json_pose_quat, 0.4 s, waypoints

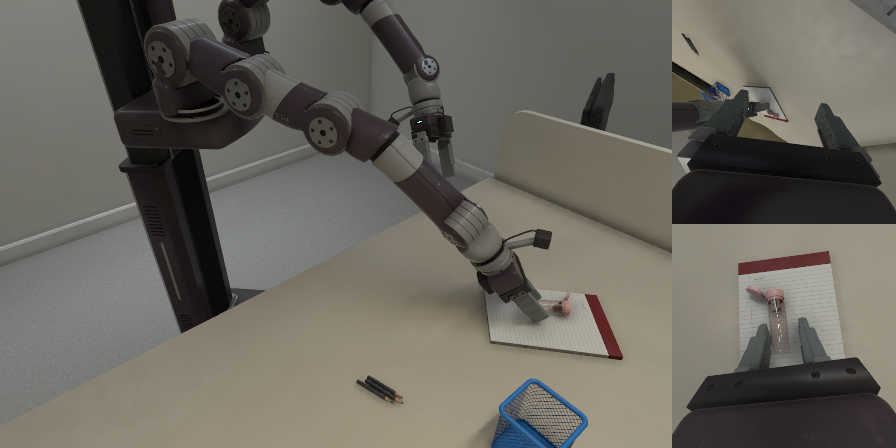R 723 -373 29, 66 -4 -75, -1 -100 4, 40. L 555 -107 158, 21 -55 -81, 55 75 -37, 94. Camera 450 -977 604, -12 82 -56, 99 12 -3
{"right": {"position": [0.723, -0.373, 0.029], "rotation": [0.021, 0.935, 0.004, 0.355], "gripper": 0.040}, "left": {"position": [0.555, -0.107, 0.158], "rotation": [0.180, 0.249, 0.918, -0.250], "gripper": 0.094}}

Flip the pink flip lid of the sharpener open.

{"right": {"position": [0.694, -0.371, 0.078], "rotation": [0.021, 0.934, 0.004, 0.356]}}
